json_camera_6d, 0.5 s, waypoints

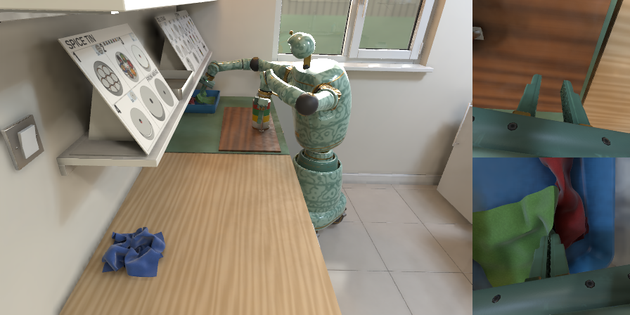R -254 -461 2156, -49 76 42, -87 -45 -18, 2. L 117 -188 1509, -16 88 45, -14 43 -89, 29. Base. Camera 676, 2 -88 -47
{"right": {"position": [-0.254, -0.461, 2.156], "rotation": [-0.051, 0.457, -0.888, -0.871, -0.455, -0.184], "gripper": 0.002}, "left": {"position": [0.117, -0.188, 1.509], "rotation": [0.978, 0.202, -0.053, -0.136, 0.428, -0.893], "gripper": 0.029}, "base": [0.000, 0.000, 0.000]}

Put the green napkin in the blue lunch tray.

{"right": {"position": [-0.277, -0.442, 2.167], "rotation": [-0.052, 0.454, -0.889, -0.873, -0.452, -0.180], "gripper": 0.000}, "left": {"position": [0.117, -0.188, 1.509], "rotation": [0.978, 0.201, -0.053, -0.136, 0.429, -0.893], "gripper": 0.029}, "base": [0.000, 0.000, 0.000]}
